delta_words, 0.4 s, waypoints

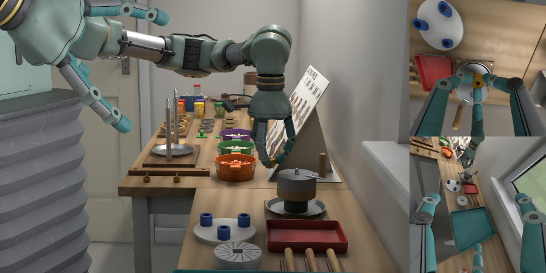R -108 78 719, 61 51 60, 73 -8 -68, 142, tips 0 -82 147, 71 41 147, -71 41 147. L 137 324 1199, 0 100 0, -53 0 85, 21, tips 0 19 146, 15 -10 146, -16 -10 146. Base. Camera 1277, 0 22 97, 100 1 0

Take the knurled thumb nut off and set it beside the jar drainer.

R right 0 tipaway 0 L left 51 down 52 away 12 cw 29 close 15t500492497i489506495m511505495 B500500500
